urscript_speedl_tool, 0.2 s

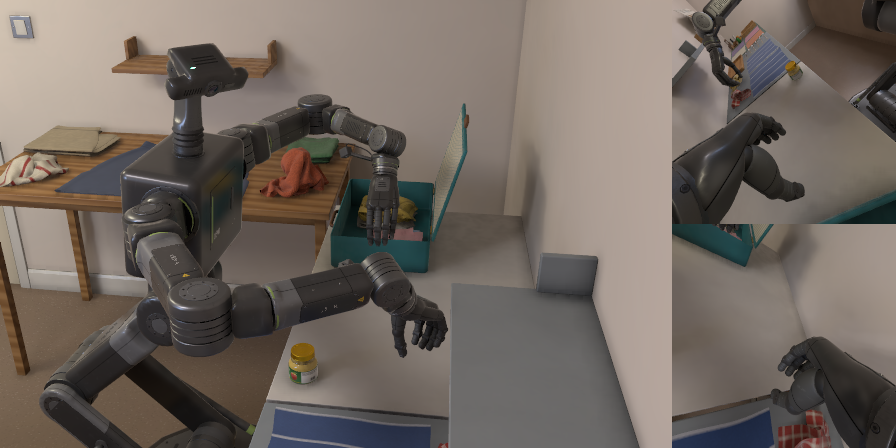R 137 801 1122, 0 100 1, 69 -1 72, 28, tips 15 25 124, 21 68 125, 4 69 125, -13 69 122, -27 71 109. L 93 789 1577, 0 100 1, 15 -1 99, 80, tips 15 1 124, 21 -94 125, 4 -94 125, -13 -95 122, -28 -96 107. Base. Camera 951, 0 44 90, 100 0 0

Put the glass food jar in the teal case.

speedl(in_tool([0.000, 0.000, 0.000, 0.00, 0.00, 0.00]), a=5) # right
rq_move(179) # right
set_thumb([0.000, 0.000, 0.000]) # right
set_index([0.000, 0.000, 0.000]) # right
set_middle([0.000, 0.000, 0.000]) # right
set_ring([0.000, 0.000, 0.000]) # right
set_little([0.000, 0.000, 0.000]) # right
speedl(in_tool([0.058, -0.217, 0.008, 0.00, 0.00, 0.00]), a=5) # left
rq_move(42) # left
set_thumb([0.000, 0.000, 0.000]) # left
set_index([0.000, 0.000, 0.000]) # left
set_middle([0.000, 0.000, 0.000]) # left
set_ring([0.000, 0.000, 0.000]) # left
set_little([0.000, 0.000, 0.000]) # left
set_base([0.000, 0.000, 0.00])
